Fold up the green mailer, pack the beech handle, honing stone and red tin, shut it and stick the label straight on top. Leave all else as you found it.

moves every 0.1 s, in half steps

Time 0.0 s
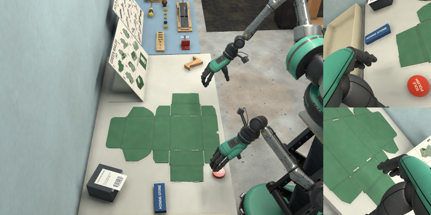C543 R556774584499600500404499471096t515488623i521606624m504606625r487607622l472604602e636665602 L554783470501600500596499530096t515512623i521394624m504394625r487393622l472396602e628766416

hold
B502497497
B508490488
B517480477
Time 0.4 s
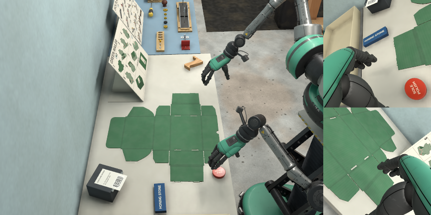C543 R557773588499600501404499473096t515488623i521606624m504606625r487607622l472604602e636665604 L551783474500600501596500527096t515512623i521394624m504394625r487393622l472396602e625766417

B524470466
B530461458
B534455451
B536452447
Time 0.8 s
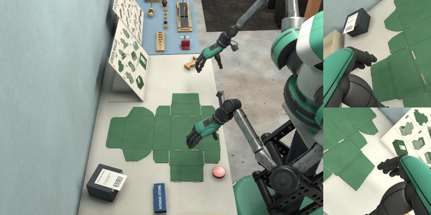C543 R550775616499600501401500486096t515488623i521606624m504606625r487607622l472604602e632665618 L531784503501600500599499514096t515512623i521394624m504394625r487393622l472396602e600766435

B536452446
B535454449
B532459454
B527466462
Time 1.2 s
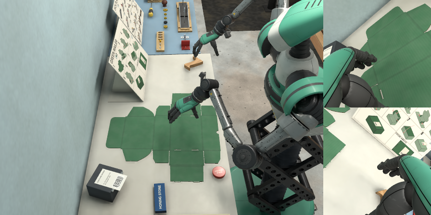C543 R550775646500600500400500500096t515488623i521606624m504606625r487607622l472604602e632665637 L514784537501600500600499500096t515512623i521394624m504394625r487393622l472396602e572766460

B520475472
B512485483
hold
hold
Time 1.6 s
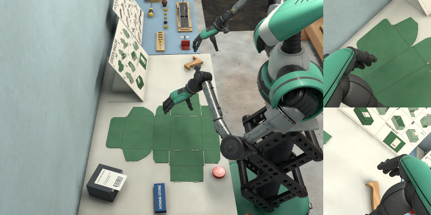C543 R551775654499600500400499504096t515488623i521606624m504606625r487607622l472604602e632665644 L510784548501600500600499496096t515512623i521394624m504394625r487393622l472396602e562766471

hold
hold
hold
hold
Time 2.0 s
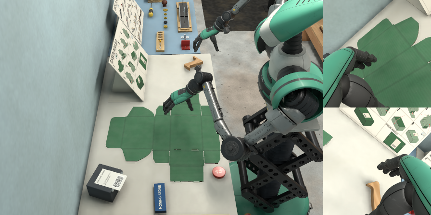C543 R551775654499600501400499504096t515488623i521606624m504606625r487607622l472604602e632665643 L510784547501600500600499496096t515512623i521394624m504394625r487393622l472396602e562766470

hold
hold
hold
hold
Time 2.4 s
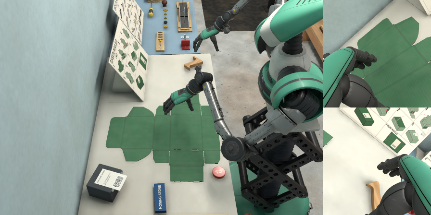C543 R551774653499600501400499504096t515488623i521606624m504606625r487607622l472604602e632665643 L511783547501600500600499496096t515512623i521394624m504394625r487393622l472396602e562766470

hold
R500494500 L500492500e506500506
R502480499e499480498 L500480500e515496512
R502464499e497464499 L502464499e523484516
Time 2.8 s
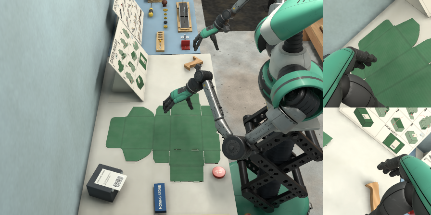C543 R551772653499600501400499504096t515488623i521606624m504606625r487607622l472604602e632664643 L510780547501600500600499496096t515512623i521394624m504394625r487393622l472396602e564765472

R501454502e497452499 L502454499e524472518
R501446502e497446495 L502446499e521466517
R500450500e498448494 L500450500e518466517
R499456498e497454499 L500458500e516466513
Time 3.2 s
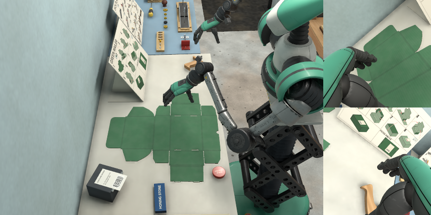C543 R551761654499600501400499504096t515488623i521606624m504606625r487607622l472604602e632653642 L511769547501600500600499496096t515512623i521394624m504394625r487393622l472396602e568759476

R499460498e497458502 L500462500e516464509
R500458500e498456501 L500458500e514462510
R500458500e497456502 L500458500e514464510
R500458500e496456501 L500458500e514464510
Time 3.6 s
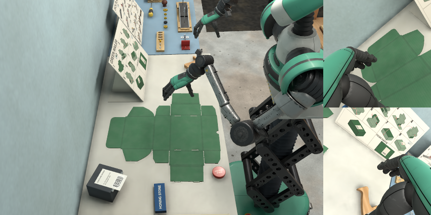C543 R551752654499600501400499504096t515488623i521606624m504606625r487607622l472604602e631643642 L511760547501600500600499496096t515512623i521394624m504394625r487393622l472396602e571751478

R500460500e496456501 L500460500e514464510
R500462500e497458502 L500462500e517466511
R500462500e497458502 L500462500e518468512
R500468500e494462506 L500468500e520470513
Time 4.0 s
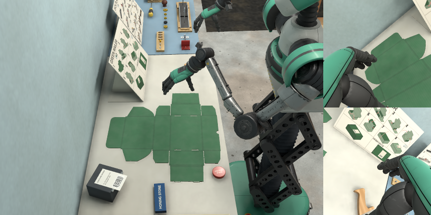C543 R551743654499600501400499504096t515488623i521606624m504606625r487607622l472604602e630634642 L511752547501600500600499496096t515512623i521394624m504394625r487393622l472396602e574744480

R502480499e495474511 L500480500e522478512
Le517492511
L500502500
hold
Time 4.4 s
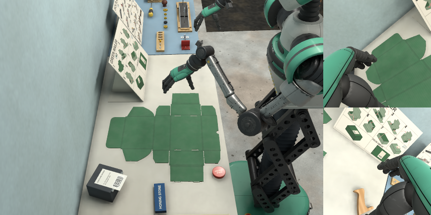C543 R551742654499600501400499504096t515488623i521606624m504606625r487607622l472604602e629631644 L511751547501600500600499496096t515512623i521394624m504394625r487393622l472396602e577741482

hold
hold
L489470476501520512500e486488449
L475450452501540523500
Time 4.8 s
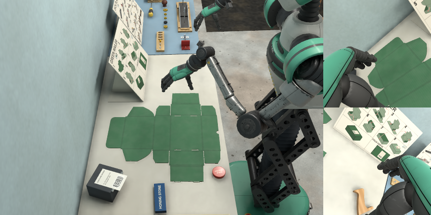C543 R551742654499600501400499504096t515488623i521606624m504606625r487607622l472604602e630631644 L509747544495600500599505486096t515512623i521394624m504394625r487393622l472396602e576740479

L461462423503546527500
L448486403505546526500
L437496386502544525500
R500498500 L432498379502542525500
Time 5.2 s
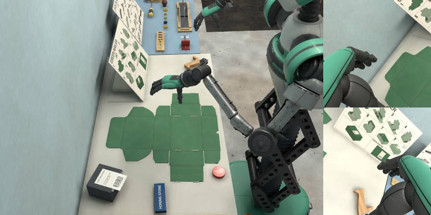C543 R551742653499600501400499504096t515488623i521606624m504606625r487607622l472604602e630631644 L496744523478597507586523455096t515512623i521394624m504394625r487393622l472396602e580738455

L440500391503536522500
L450502411502530518500
L465514439502522513500
L477532462502516511500
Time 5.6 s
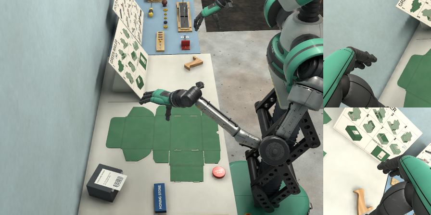C543 R551742653499600501400499504096t515488623i521606624m504606625r487607622l472604602e630631644 L486746507468594514572533439096t515512623i521394624m504394625r487393622l472396602e585732440

L486564476501514509500e523510492
L490594481501512509500
L492622484502510506500
L493642486501510504500
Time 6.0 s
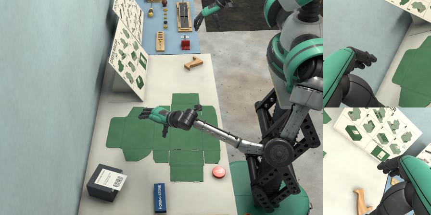C543 R551742654499600501400499504096t515488623i521606624m504606625r487607622l472604602e630631644 L484768503465592518565537433096t515512623i521394624m504394625r487393622l472396602e590734440

L496660491501508504500
L496658493
L499604496
L500538500
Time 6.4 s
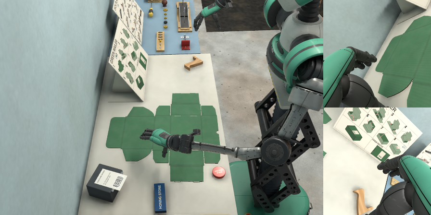C543 R551742653499600501400499504096t515488623i521606624m504606625r487607622l472604602e630631644 L483794502464591519562539432096t515512623i521394624m504394625r487393622l472396602e590739446

hold
hold
hold
hold
hold
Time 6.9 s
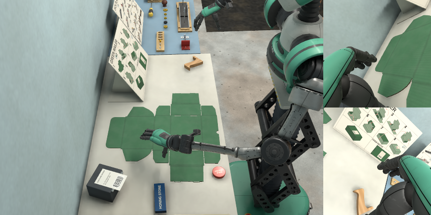C543 R551742653499600501400499504096t515488623i521606624m504606625r487607622l472604602e630631644 L483794502464591519562539432096t515512623i521394624m504394625r487393622l472396602e590739446

hold
L501496502
hold
L500500500
hold
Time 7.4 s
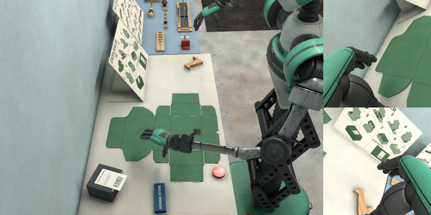C543 R551742654499600501400499504096t515488623i521606624m504606625r487607622l472604602e630631644 L484794502464591519562539432096t515512623i521394624m504394625r487393622l472396602e590739446

hold
R496500501 L500498500
R490504499501496502500
R482506498502494506500
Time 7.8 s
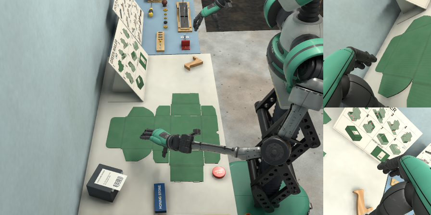C543 R550742654499600501400499503096t515488623i521606624m504606625r487607622l472604602e629631644 L483794502464591519562539432096t515512623i521394624m504394625r487393622l472396602e590739446

R474508498503492508500
R467512498503490508500
R461516495502488511500
R455518494504488514500
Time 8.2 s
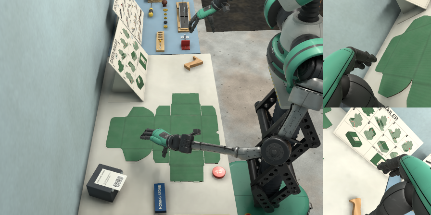C543 R543745653493600502400493496096t515488623i521606624m504606625r487607622l472604602e628638650 L483794502464591519562539432096t515512623i521394624m504394625r487393622l472396602e590739446

R450518493506488516500
R444520492506486516500e495568539
R440524489506486516500e493580540
R438528486507488514500e492588539
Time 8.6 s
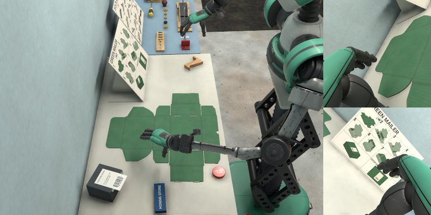C543 R531749651482598505403483486096t515488623i521606624m504606625r487607622l472604602e627652658 L483794502464591519562539432096t515512623i521394624m504394625r487393622l472396602e590739446

R437528484508488516500e492596534
R436532483507490514500e490602528
R435534478506490516500e487610520
R437538474506492513500e483614514
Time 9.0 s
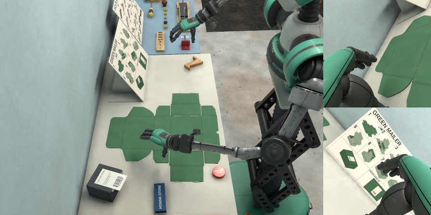C543 R517756648472596508406474477096t515488623i521606624m504606625r487607622l472604602e624673664 L483794503464591519562539432096t515512623i521394624m504394625r487393622l472396602e590739446

R438538472505492511500
R441542465504492509500
R445548460503490508500e473616482
R449550452503490505500e474614472
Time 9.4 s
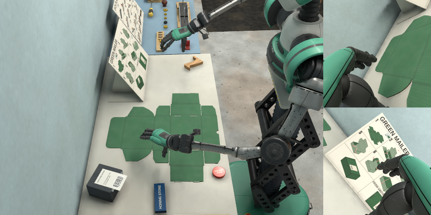C543 R505766640466594508410469470096t515488623i521606624m504606625r487607622l472604602e619697663 L483794502464591519562539432096t515512623i521394624m504394625r487393622l472396602e590739446

R455550446501490502500e475610462
R462552439498488501500e475604454
R466552431498486501500e475596447
R470550426497486499500e476588442
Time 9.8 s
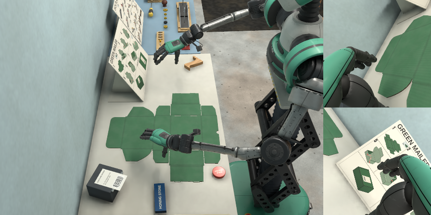C543 R496778627465594504413469462096t515488623i521606624m504606625r487607622l472604602e613719654 L483794502464591519562539432096t515512623i521394624m504394625r487393622l472396602e590739446

R474544424496484501500e477580436
R478544423496482501500e477570433
R480540422497482502500e477562433
R482532423497482502500e479552435
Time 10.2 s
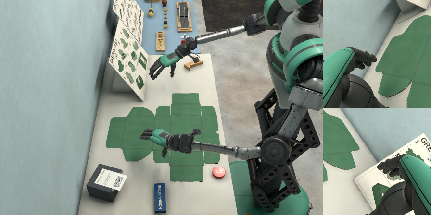C543 R491787610465594497418468453096t515488623i521606624m504606625r487607622l472604602e608734640 L483794502464591519562539432096t515512623i521394624m504394625r487393622l472396602e590739446

R486528425497480502500e480544437
R488522431496480505500e480534441
R490518437496482505500e485528448
R491514443498484504500e486522454
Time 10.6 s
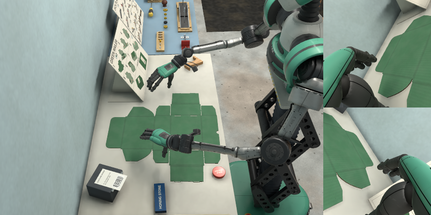C543 R488793595464593489426465442096t515488623i521606624m504606625r487607622l472604602e603742627 L483794502464591519562539432096t515512623i521394624m504394625r487393622l472396602e590739446

R494510451498488504500e489518462
R496506462498490504500e492512469
R498504472498492504500e493508478
R499502484e497504488
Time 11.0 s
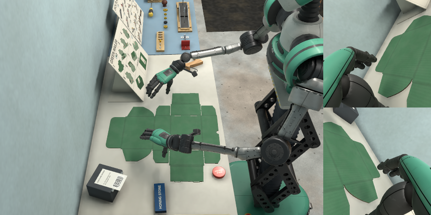C543 R487794586463591485432462437096t515488623i521606624m504606625r487607622l472604602e601745620 L483794502464591519562539432096t515512623i521394624m504394625r487393622l472396602e590739446

hold
R499500498
hold
hold
R501522502500498500500 L500524500
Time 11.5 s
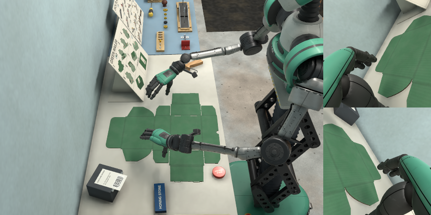C543 R487795585462591484433461437096t515488623i521606624m504606625r487607622l472604602e601745620 L483794502464591519562539432096t515512623i521394624m504394625r487393622l472396602e590739446

R501544502 L500548500
R500550500 L501554502
R500544500 L500546500
R500538500 L500540500
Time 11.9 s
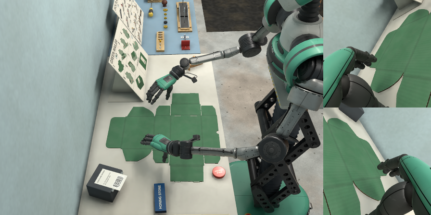C543 R487804585463591484433461436096t515488623i521606624m504606625r487607622l472604602e599746616 L483804503464591519562539432096t515512623i521394624m504394625r487393622l472396602e589742452

R502532499 L500534500
R502526499 L503528501
R502524499 L503524501
R502514499
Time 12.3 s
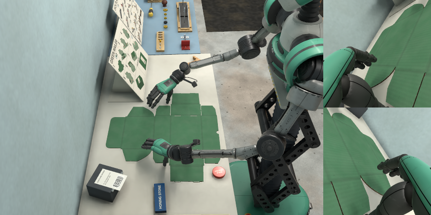C543 R487810585463591484433461437096t515488623i521606624m504606625r487607622l472604602e598747613 L484810503464591519562539432096t515512623i521394624m504394625r487393622l472396602e589743456

L500504500
hold
hold
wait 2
L500502500
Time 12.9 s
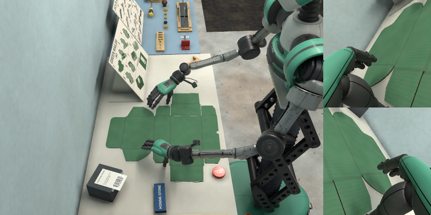C543 R487811585463591484433462436096t514488623i521606624m504606625r487607622l472604602e597747613 L484811503464591519562539432096t515512623i521394624m504394625r487393622l472396602e589743457

Rt501499500 L500506500
hold
Rt502499500
hold
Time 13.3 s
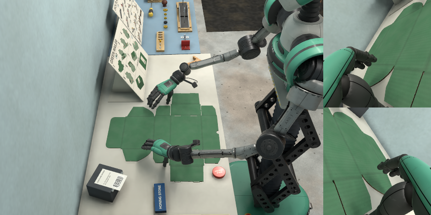C543 R487811585463591484433462436096t514489623i521606624m504606625r487607622l472604602e597747613 L484811503464591519562538432096t515512623i521394624m504394625r487393622l472396602e588743457

Lt501500500
Rt502498500 L501504502
R502502489 L505504511
R503502479 L509502521
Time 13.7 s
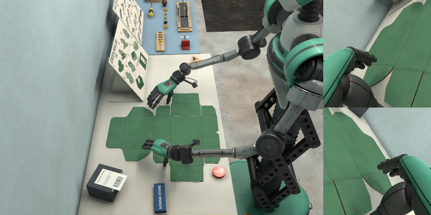C543 R487811584463591484433462436096t514487623i521606624m504606625r487607622l472604602e598747613 L484811503464592518562538432096t513513622i521394624m504394625r487393622l472396602e588743457

R502502482 L508500519
R502502492498502501500 Lt503498501
Lt504498501
Rt504502501
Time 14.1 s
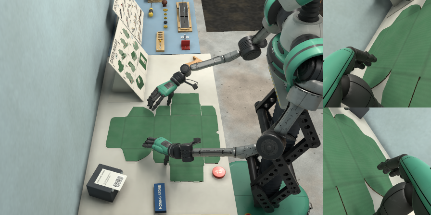C543 R488811582463591484433462437096t513486622i521606624m504606625r487607622l472604602e598747612 L485811506464591519562538432096t514513623i521394624m504394625r487393622l472396602e589744457

B499500499
B495505493
Rt505502501 B488513483
Lt504498501 B481520474
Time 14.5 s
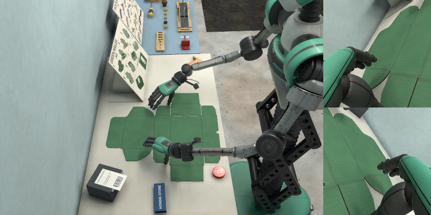C543 R490811583462591485431461438096t513492624i521606624m504606625r487607622l472604602e602747610 L486811507465592519560538430096t513513623i521394624m504394625r487393622l472396602e589744455

B478523470
Rt506495498 B481520474
Lt504500500 B488512484
Rt503498499 L494502506500500500500t503500500
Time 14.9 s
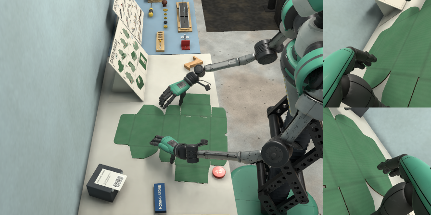C543 R503810582461591488427461443096t518488623i521606624m504606625r487607622l472604602e615747603 L493811507466591523555539426096t517511624i521394624m504394625r487393622l472396602e591744450

Rt503499499
Lt501500500
Rt500501500
Rt497502501 Lt500496501
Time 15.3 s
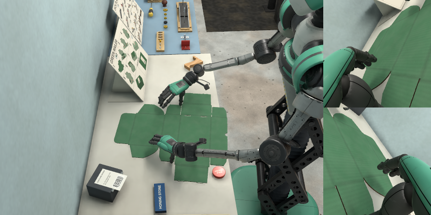C543 R502811584461591488427462444096t523488622i521606624m504606625r487607622l472604602e615747604 L492811509466592522555538426096t517514622i521394624m504394625r487393622l472396602e591744450

Rt495502501
Rt496503501 Lt500498501
Rt499503500
Rt498503500 Lt499498500
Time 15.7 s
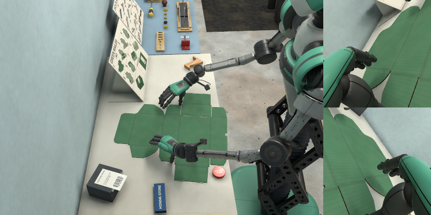C543 R502811584461591488427462444096t519490623i521606624m504606625r487607622l472604602e615747603 L492811508466591522555538426096t516513623i521394624m504394625r487393622l472396602e591744450

Rt500502500
R499500498500500500500t497501501 L499500498500500500500
Rt500501501
Rt498501500 L498500501t499498501
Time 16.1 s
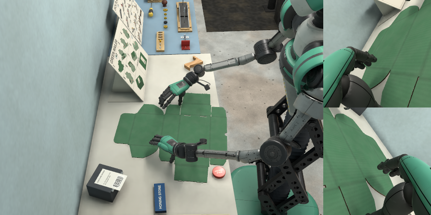C543 R502811584462592488427462444096t518491623i521606624m504606625r487607622l472604602e615747603 L492811508466592522555538426096t516511623i521394624m504394625r487393622l472396602e591744450

Rt502501500 Lt499498501
Rt499501500 Lt500497500
R500500500 Lt500497500 B499495500
Rt501500500 B497485501
